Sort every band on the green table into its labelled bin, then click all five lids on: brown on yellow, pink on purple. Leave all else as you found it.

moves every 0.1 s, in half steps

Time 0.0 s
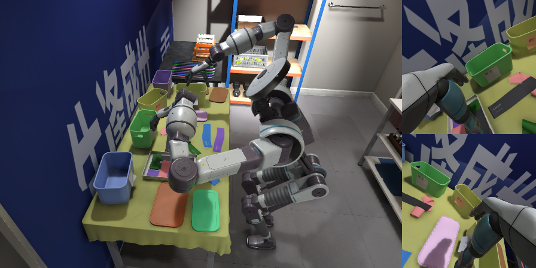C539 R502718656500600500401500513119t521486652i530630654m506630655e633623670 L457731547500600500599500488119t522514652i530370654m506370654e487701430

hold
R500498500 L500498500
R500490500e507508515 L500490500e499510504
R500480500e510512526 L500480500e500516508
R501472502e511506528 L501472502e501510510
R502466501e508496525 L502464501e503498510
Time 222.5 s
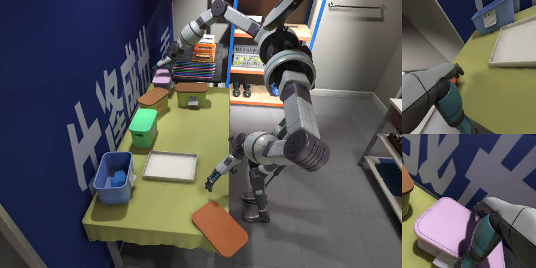C539 R431744737498600501400498505119t523482649i530641647m506639650e539613722 L536769483499600498577502564119t521540633i530344634m506343635e594650414

R499448498t500492495i500505496m500506495
R504430499t499490495i500502498m500505496
R518414497t498493497m500503499
R528416497t499498499i500498501
R520446499m500499501
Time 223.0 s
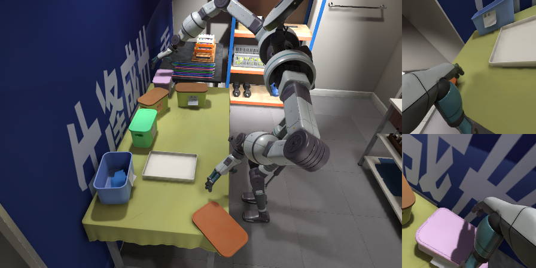C539 R434726736498600501400498504119t521473644i530644645m506644646e544597720 L536769483499600498577502564119t521540633i530344634m506343635e594650414

hold
hold
hold
R498500501
hold
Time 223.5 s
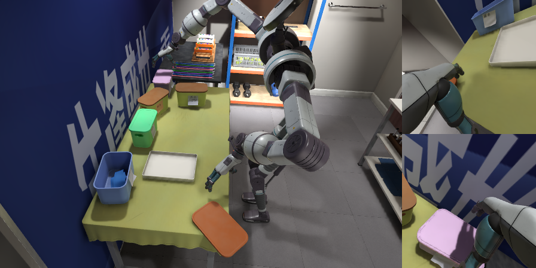C539 R435725736499600501400499505119t522473644i530643645m506643646e545595720 L536769483499600498577502564119t521540633i530344634m506343635e594650414

R501496498
hold
R500500500
hold
hold
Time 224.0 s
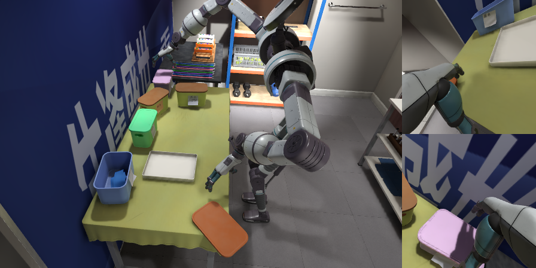C539 R435724736499600501400499504119t522473644i530643645m506643646e545595719 L536769483499600498577502564119t521540633i530344634m506343635e594650414

R500498500
R500484500e501490498 L498490501501500502500e502494499
R498460499501500502500e503468487 L494472500501500504500e510482499
R496436499e502448477 L492452500499500504500e518468499
R498430499501500502500e500444469 L496444499e525464500
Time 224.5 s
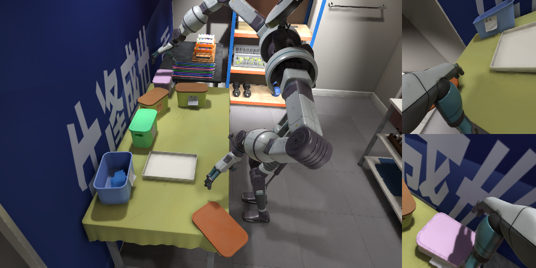C539 R434715736497600501400497505119t522473644i530643645m506643647e546588717 L535763483496600498577504564119t521540633i530344634m506343635e596646414

R504452499e493456467 L500450500500500500500e529470499
R502472501e492474471 L504464499e531478500
R502504499499500496500e491498482 L512488499501500496500e527494501
R504522501e492512494 L510502499501500496500
R504526501e494514502
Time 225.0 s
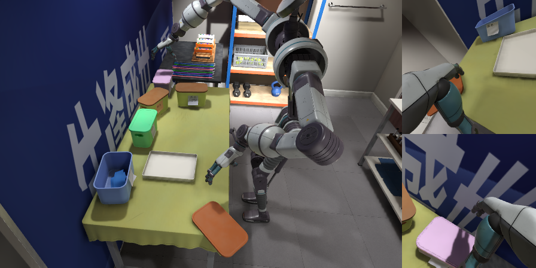C539 R435711736499600500400499505119t522473644i530643645m506643647e544584711 L536756483498600499577502564119t521540633i530344634m506343635e603642414

hold
L498496501
hold
L500500500
R501496502
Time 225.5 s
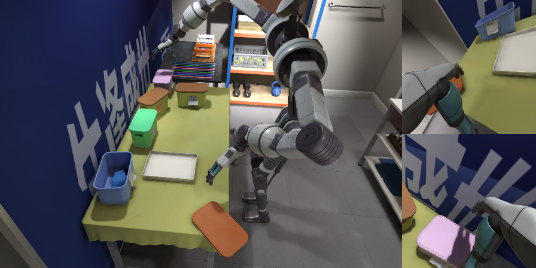C539 R435711736499600501400499505119t522473644i530643645m506643647e544584712 L536756483498600499577502564119t521540633i530344634m506343635e603642414

R502496506
R506492513501500502500
R511488518501502502500
R514482523501504504500
R517480526499504504500
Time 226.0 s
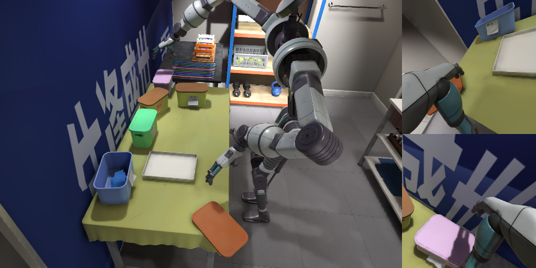C539 R437709739497600501400497506119t522473644i530643645m506643647e547583714 L536756483498600499577502564119t521540633i530344634m506343635e603642414

R521480532499504504500
R522480536500504506500
R525476539502506506500
R529476540500506506500
R532472541500506508500
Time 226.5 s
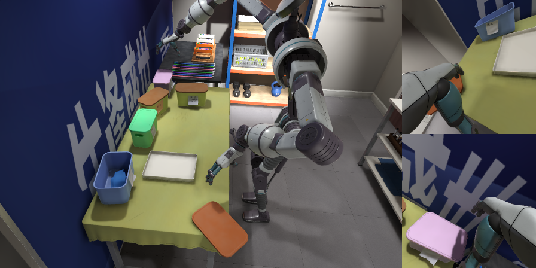C539 R442703748492600501401492510119t522473644i530643645m506643647e557580721 L536756483498600499577502564119t521540633i530344634m506343635e603642414

R538476542500506508500
R540476541498506509500
R542478543498508507500
R546480540498508507500
R547482535498508509500
